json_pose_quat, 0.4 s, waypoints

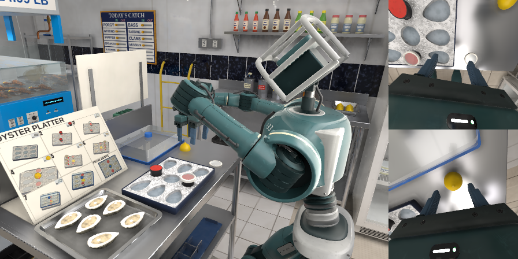R 592 -245 69, -1 0 -100, -18 -98 0, 67. L 432 -81 149, 8 0 -100, -19 -98 -1, 70. Base. Camera -37 861 576, 43 -83 -34, -88 -47 2
{"right": {"position": [0.592, -0.245, 0.069], "rotation": [0.001, -0.996, 0.091, 0.007], "gripper": 0.067}, "left": {"position": [0.432, -0.081, 0.149], "rotation": [0.001, -0.995, 0.097, -0.039], "gripper": 0.070}, "base": [0.000, 0.000, 0.000]}

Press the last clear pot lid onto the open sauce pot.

{"right": {"position": [0.592, -0.246, 0.069], "rotation": [0.001, -0.996, 0.091, 0.006]}, "left": {"position": [0.392, -0.163, 0.096], "rotation": [-0.004, -0.987, 0.156, -0.046]}}
